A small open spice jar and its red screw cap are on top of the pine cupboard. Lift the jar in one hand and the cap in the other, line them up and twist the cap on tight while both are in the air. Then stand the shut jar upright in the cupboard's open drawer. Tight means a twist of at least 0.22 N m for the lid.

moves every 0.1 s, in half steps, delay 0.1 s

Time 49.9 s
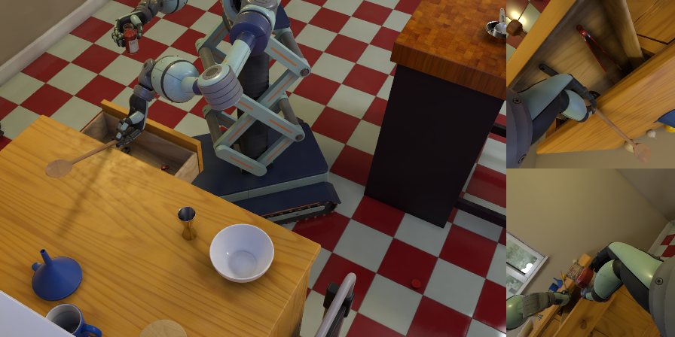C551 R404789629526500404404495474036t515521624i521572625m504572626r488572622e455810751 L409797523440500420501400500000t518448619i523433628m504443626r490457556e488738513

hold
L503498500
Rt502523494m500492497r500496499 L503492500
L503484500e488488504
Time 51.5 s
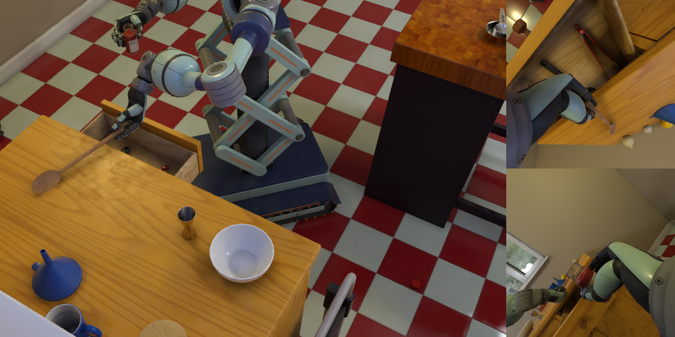C551 R404789629526501404404495474036t516521624i521572625m504572625r488571622e455811751 L409790523440500420500400500001t513456623i523436628m505444624r490457556e491735512

Lt503493497m496490504
Lt504492496m496495502
Lt506490495m500505498
Lt508489495m502508497
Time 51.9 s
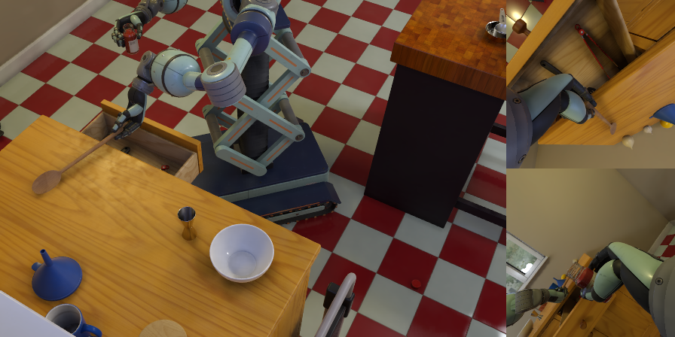C551 R404789629526501404404495474036t516521624i521572625m504572625r488571622e455811751 L409790523440500420500400500004t513454622i523436628m501434629r490457556e491735512

Lt509488495m503508497
Lt509487495m502507497
hold
hold
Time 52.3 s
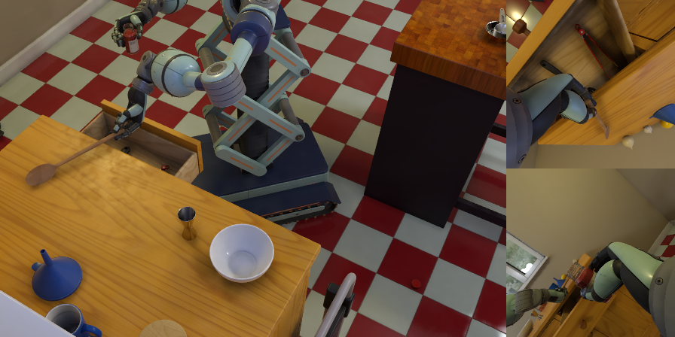C551 R404789629526501404404495474036t516521624i521572625m504572625r488571622e455811751 L409790523440500420500400500001t518454622i523434628m503441626r490457556e491735512

hold
hold
L503494500
Rt499523494 L503486500
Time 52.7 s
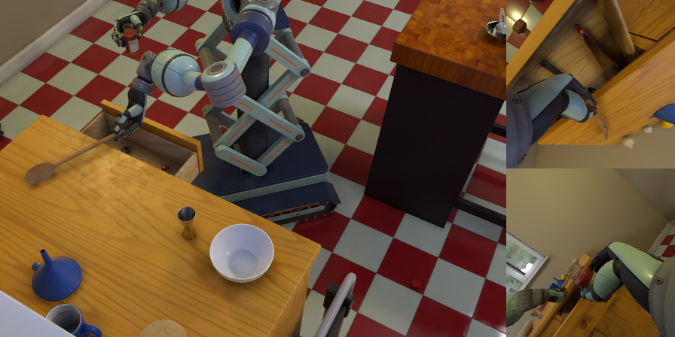C551 R404789629526501404404495474036t516521624i521572625m504572625r488571622e455811751 L409790523440500420500400500000t520452622i523433628m504444625r490457556e491735512

L503476500
L503466500
L503458500
L504454502
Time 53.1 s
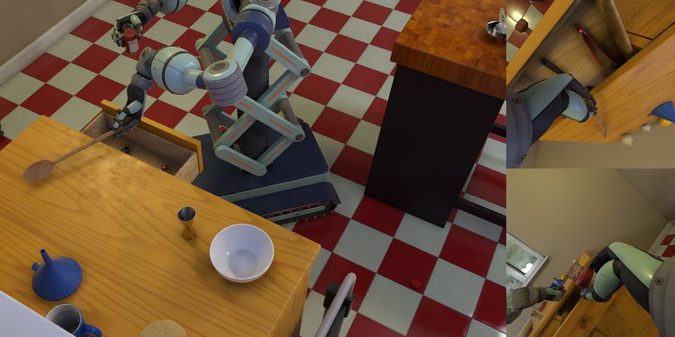C551 R404789629526500404404495474036t515521624i521572625m503572625r488572622e455811751 L409786523440500420500400500000t520452622i523433628m504445625r490457556e492734512

L504452502e492476506
L503454500
L503458500498500501500
L503464500
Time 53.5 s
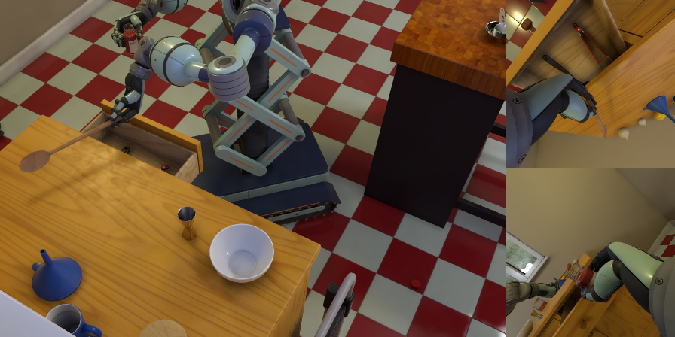C551 R404790629526501404404495474036t515521624i521572625m503572625r488572622e455811751 L409776523440500420500400500000t520452622i523433628m504445624r490457556e494730512

L504476499
L503486500
L503492500
hold
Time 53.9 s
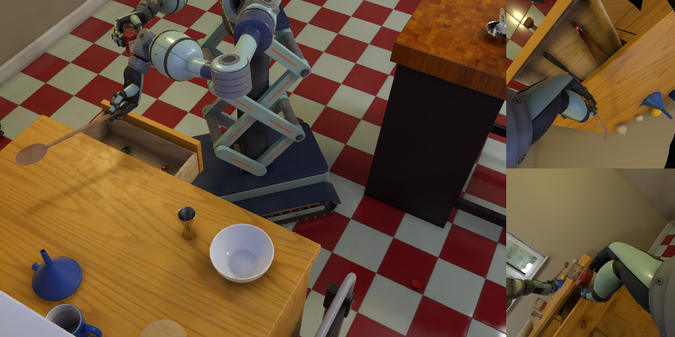C551 R404789629526501404404495474036t515521624i521572625m503572625r488572622e455811751 L409771523440500420500400500000t520452622i523433628m504445624r490457556e496728512

L503496500
hold
hold
hold
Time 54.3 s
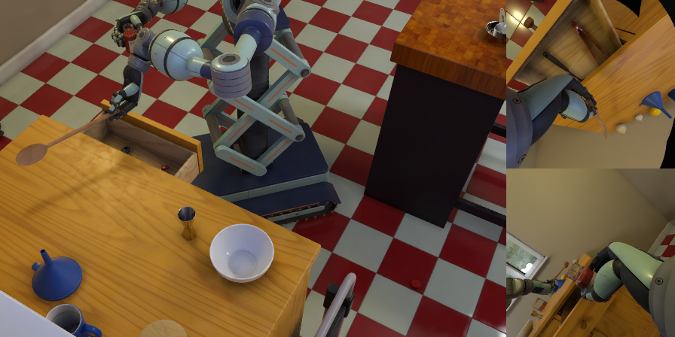C551 R404789629526501404404495474036t515521624i521572625m503572625r488572622e455811751 L409770523440500420500400500000t520452622i523433628m504445624r490457556e496728512

L509496506500498500500
L514490512502494499500
L523480523503488498500
L533472533504480495500
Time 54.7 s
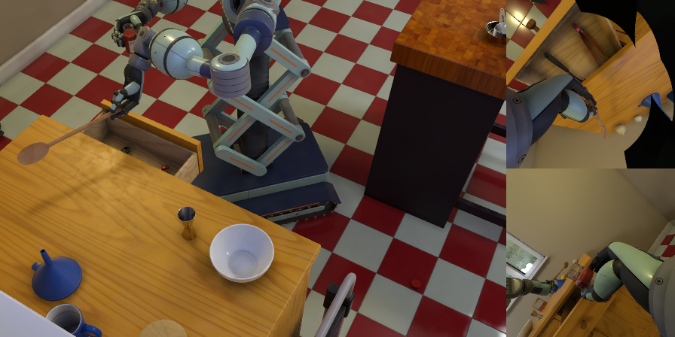C551 R404789629526501404404495474036t515521624i521572625m503572625r488572622e455811751 L410770524442501419500400499000t520452622i523433628m504445624r490457556e495728512

L544464545507474493500
L553458550509470491500e445458527
L557454555509466491500e444434538
L558452557507464493500e451418545
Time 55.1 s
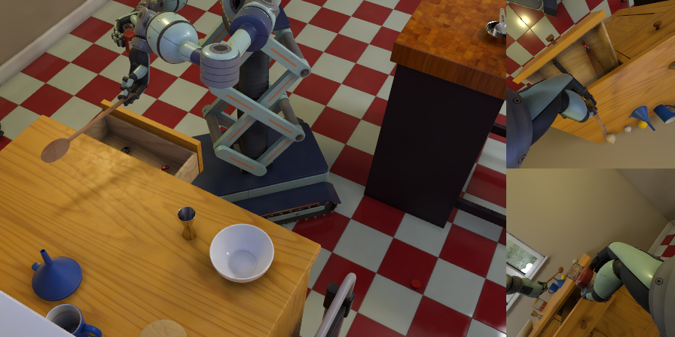C551 R404789629526500404404495474036t515521624i521572625m503572625r488572622e455811751 L419763532457508410495400494000t520452622i523433628m504445624r490457556e488721516

L561452557509464491500e462410554
L560454556507464490500e474408556
L560456553509464489500e480416558
L559464551509464489500e488426555
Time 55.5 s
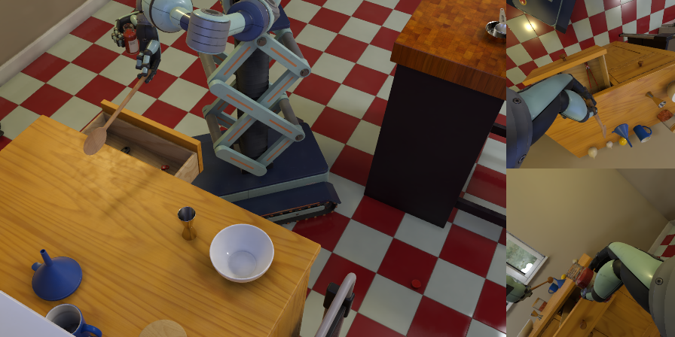C551 R404789629526500404404495474036t515521624i521572625m503572625r488572622e455811751 L432753544482515403491401486000t520452622i523433628m504445624r490457556e482702526

L557474545511466487500e493438552
L557486538511468485500e495450545
L555500529512468482500e487476527
L552514522512470479500e479504508
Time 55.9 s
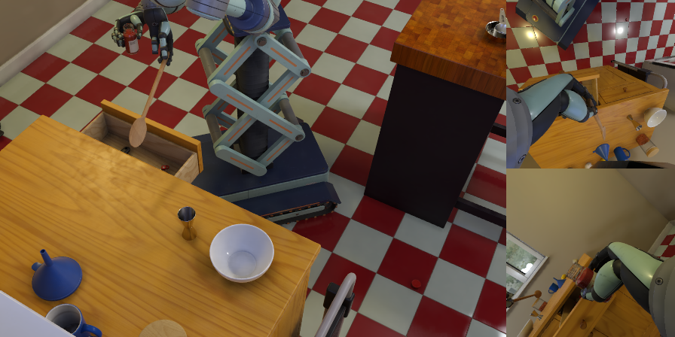C551 R404789629526500404404495474036t515521624i521572625m503572625r488572622e455811751 L446748554508523403485404476000t520452622i523433628m504445624r490457556e484687536

L551530513513474476500
L548544505511478475500
L546554499513480473500
L545562495515480472500
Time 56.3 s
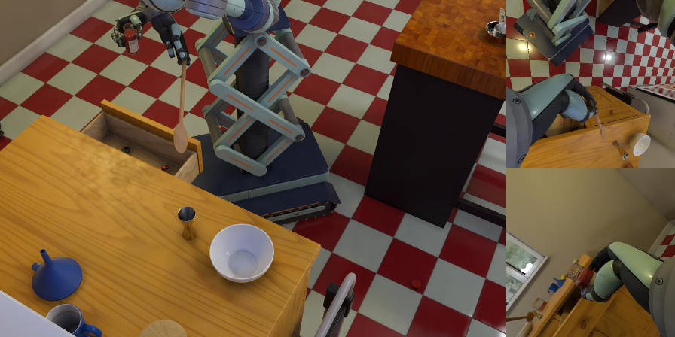C551 R404789629526501404404495474036t515521624i521572625m503572625r488572622e455811751 L457754557532527409475410464000t520452622i523433628m504445624r490457556e482689535

L543566491515480472500
L541570488515482472500
L543576489515484472500e474576467
L549578490516484474500e477578472
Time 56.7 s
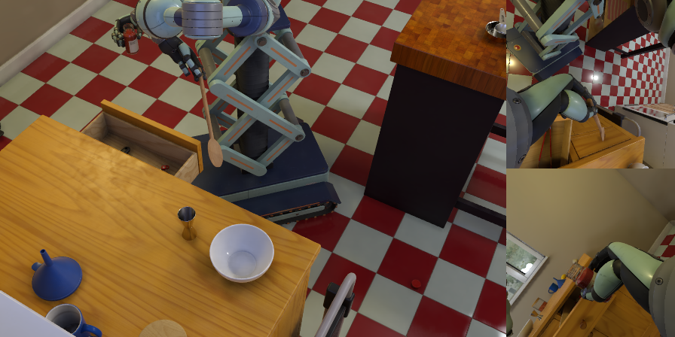C551 R404789629526501404404495474036t515521624i521572625m503572625r488572622e455811751 L467769556550528418462422450000t520452622i523433628m504445624r490457556e479700528

L555580490514484475500
L559582493514486478500
L564582496514488482500e506592467
L568580498513490488500e523608464
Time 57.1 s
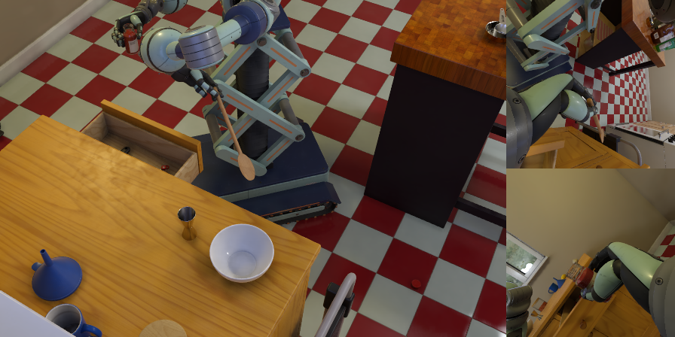C551 R404789629526501404404495474036t515521624i521572625m503572625r488572622e455811751 L479787554565525428455436438000t521452622i523433628m504445624r490457556e478716521

L572576500511492492500e534598468
L571570503509494496500e536588479
Re484496494 L562556507507496500500e534566486
Re482492496 L550542508504498502500e526548491
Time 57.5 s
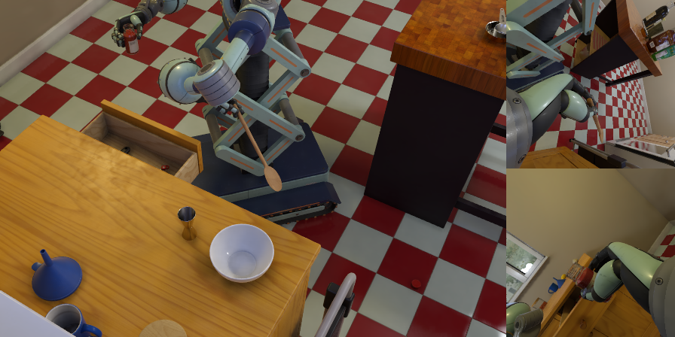C551 R404789629526501404404495474036t515521624i521572625m503572625r488572622e455811751 L494804554571526435455446429000t521452622i523433628m504446624r490457556e488737513

L535528504502498503500e517528496
L521518502e503520500
L511506502e492510503
hold
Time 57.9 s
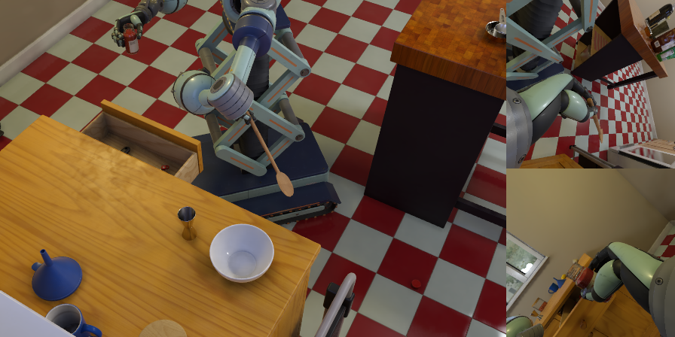C551 R404789629526501404404495474036t515521624i521572625m503572625r488572622e455811751 L502811555572528436457447427000t521452622i523433628m504446624r490457556e495745511

hold
hold
hold
hold
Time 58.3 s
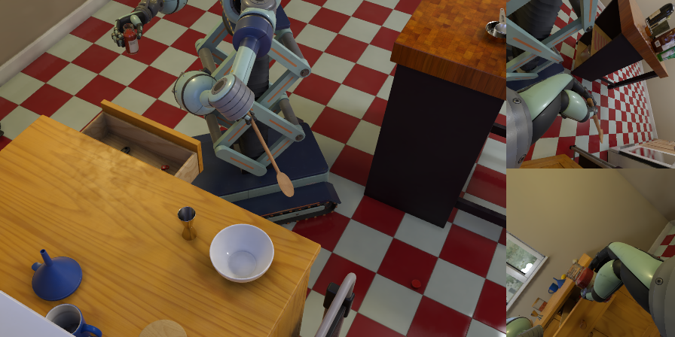C551 R404789629526501404404495474036t515521624i521572625m503572625r488572622e455811751 L502812555572528436457447427000t521452622i523433628m504446624r490457556e495745511

L502500499
hold
hold
L503500500
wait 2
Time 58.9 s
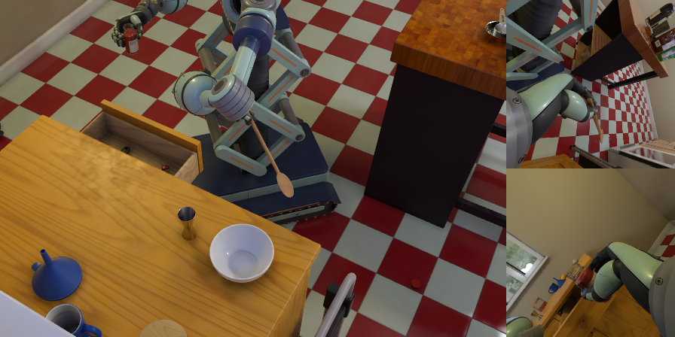C551 R404789629526501404404495474036t515521624i521572625m503572625r488572622e455811751 L502812555572528436457447427000t521452622i523433628m504446624r490457556e495745511

L510504500502502499500
L520512500504502499500
L534522503507504500500e510520497
L548534505510506500500e517534500
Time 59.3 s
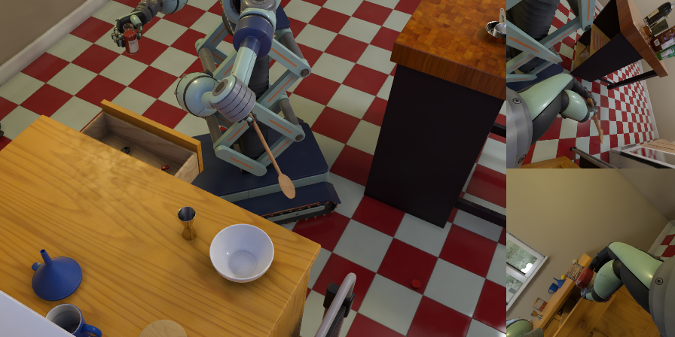C551 R404789629526500404404495474036t515521624i521572625m503572625r488572622e455811751 L504814555571530436455449427000t521452622i523433628m504446624r490457556e496746511

L565548505513506498500e527542500
L578556506516508498500e537544500
L582560505517510500500t497502500m500496502e540540501
L583562507517510500500t496503500i498511497m500493503e537538503
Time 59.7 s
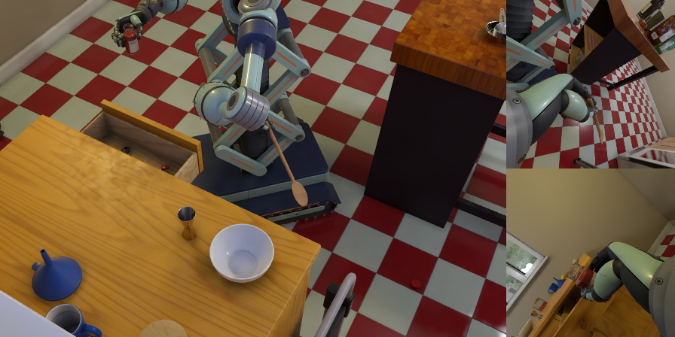C551 R404790629526501404404495474036t515521624i521572625m503572625r488572622e455811751 L519825556568536436450457424000t521452622i523433628m504446624r490457556e505755510

L585564506519510499500t494503500i498510498m500491504e533536506
Rt501523494i500490498m501492498 L586564507519510499500t495499499m500489505e526532506
L585562508517510500500t497494498m501488505e519530506
L585562508519510499500t499491497e505528507
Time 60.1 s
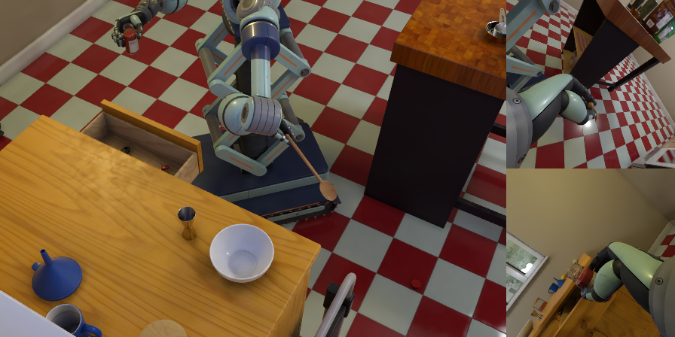C551 R404789629526501404404495474036t515521624i521572625m504572625r488572622e455811751 L537840557563544436444468423004t515457622i522433628m504442626r490457556e514762512

L585562506519508499500e496528508
L584562504517508500500
L584562501517504500500t501498500m500505497
L586560500516500498500t502498500
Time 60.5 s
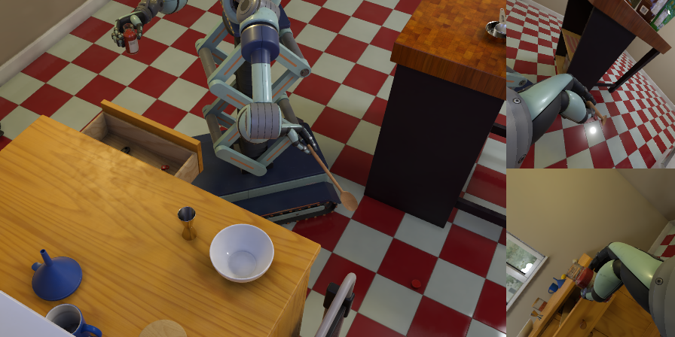C551 R404790629526501404404495474036t515521624i521572625m504572626r488572622e455811751 L555854558559552438439479424002t514453621i523432629m504440627r490457556e516769513

L589556493515494497500
L587554487513490498500t503494498i499508499m500499500
L588552482510484497500t502491496m500495502
L588550479509478496500t502489494i499508498e509516509
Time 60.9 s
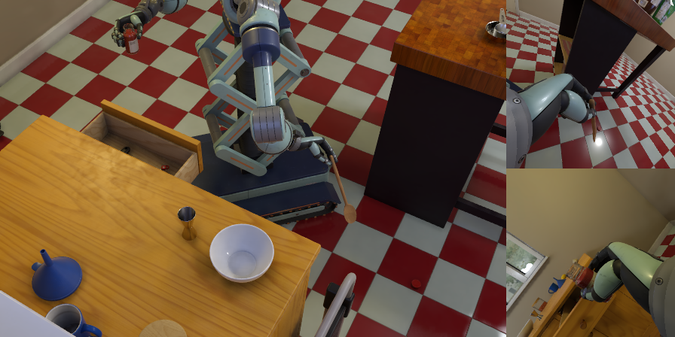C551 R404789629526501404404495474036t515521624i521572625m504572626r488572622e455811751 L575866557563556447442489419001t516455623i522433629m504445624r490457556e519775516

L589546473508474494500
L589544470507470493500
L588544469505468494500
L588542469504468495500
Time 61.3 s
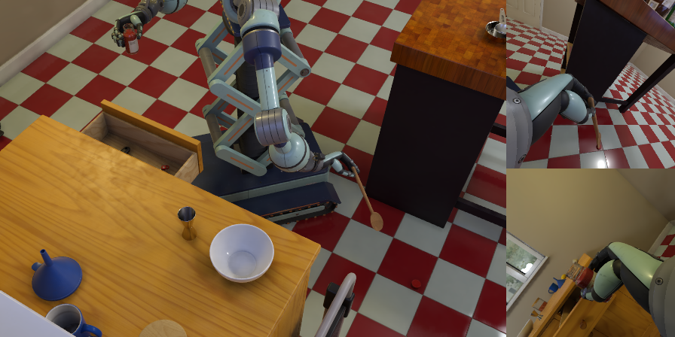C551 R404789629526501404404495474036t515521624i521572625m504572626r488572622e455811751 L595877551576555464460496409000t516452621i522432629m504444624r490457556e522781519

L594532470500470497500
L598520479498472501500
L599496491490478507500
L598472503480484514500
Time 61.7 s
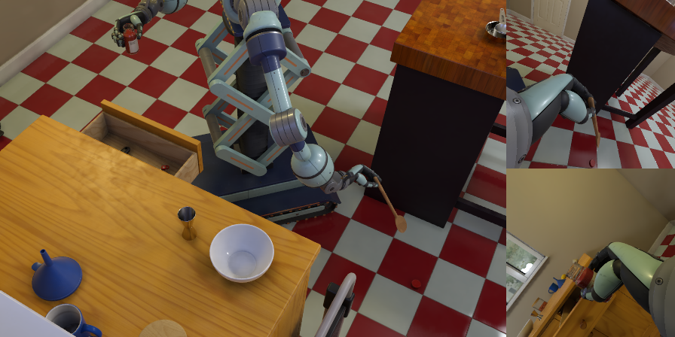C551 R404789629526501404404495474036t515521624i521572625m504572626r488572622e455811751 L615882546582554481480496402000t516452621i522432629m504444624r490457556e533787525

L587452512474492519500
L574442518472500520500
L560444521474502519500
L548450522478502518500
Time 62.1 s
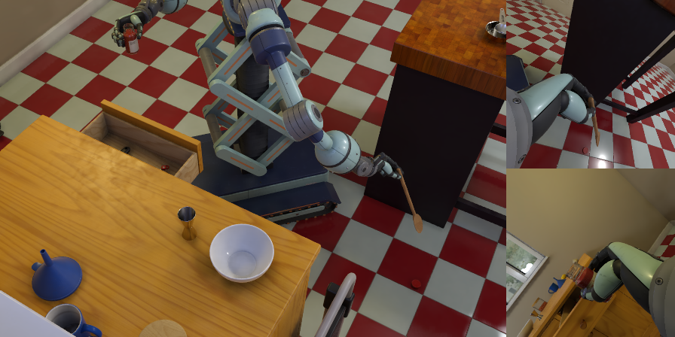C551 R404789629526500404404495474036t515521624i521572625m504572626r488572622e455811751 L633872549576560473486475404000t516452621i522432629m504444624r490457556e543779524

L540454521480502517500e480498490
L536456516482502516500e493492493
L531464512485504510500e503484493
L522478506490502507500e505482494
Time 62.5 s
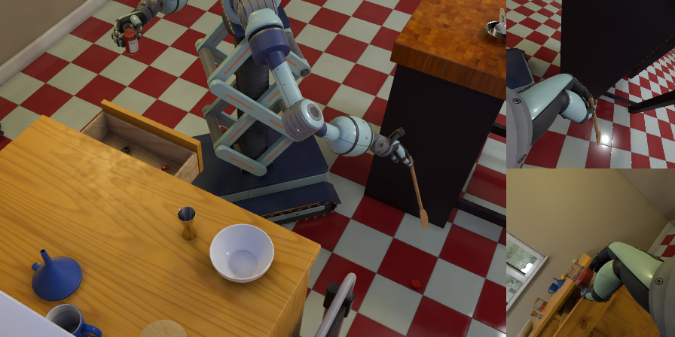C551 R404789629526500404404495474036t515521624i521572625m504572626r488572622e455811751 L640861553568564463488460409000t516452621i522432629m504443624r490457556e543778523

L512492503493502505500e500486493
L509496499e499482491
Le496482491
L506500498
